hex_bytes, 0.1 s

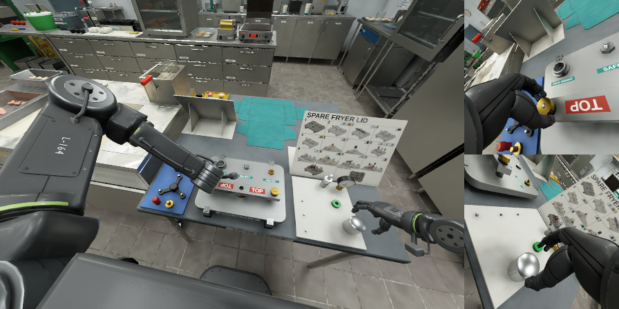R 447 540 173, 0 100 0, -33 0 94, 61, tips 12 3 104, 20 76 105, 5 76 105, -8 34 55, -18 33 50. L -85 524 320, 0 100 0, 33 0 -94, 35, tips 13 -15 105, 20 -63 105, 5 -63 105, -8 -34 55, -18 -33 50. Base. Camera 1441, 0 76 65, 100 0 0

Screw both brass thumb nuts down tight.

80080080080080080040B8008008008008008008008008008008008008008008007F57FE7F87FE7FD81CABB8007B380080084080080184C802800800800800800800800800800
